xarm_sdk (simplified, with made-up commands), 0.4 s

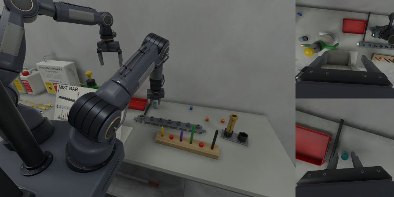R 637 -219 45, 26 10 -96, 37 -93 0, 41. L 514 6 349, 0 0 -100, 0 -100 0, 110. Base. Camera -203 -443 613, 81 27 -52, 30 -95 -3
right.set_servo_cartesian([636.8, -218.6, 44.7, 180.0, -16.1, 21.7])
right.set_gripper_position(316)
left.set_servo_cartesian([514.2, 6.0, 349.2, -179.9, 0.1, 0.0])
left.set_gripper_position(850)
base.move(0.0, 0.0, 0.0)

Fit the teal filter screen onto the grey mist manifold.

right.set_servo_cartesian([636.8, -218.3, 44.9, 180.2, -15.7, 21.7])
right.set_gripper_position(139)
left.set_servo_cartesian([514.4, 5.9, 349.1, -179.9, 0.1, 0.0])
base.move(-0.2, -0.1, 0.0)
